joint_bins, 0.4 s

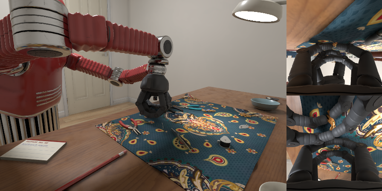R joints 121 36 -105 83 -80 94 -108, 625 -244 13, -7 -13 -99, 90 -45 0, 0, tips 19 -5 132, 18 4 132, -18 5 133, -18 -6 133. L joints 86 1 -57 63 -90 67 46, 646 -197 18, -3 -80 -60, 100 -4 0, 7, tips 18 12 131, 18 -11 131, -18 -5 131, -18 6 131. Torso joints 186. Camera 594 -757 222, 0 97 -25, 100 1 2

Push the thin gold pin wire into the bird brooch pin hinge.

128 128 128 128 128 128 128 1 128 128 128 128 128 128 128 128 128 128 128 128 128 128 128 128 128 128 128 0 128 128 128 128 128 128 128 128 128 128 128 128 128
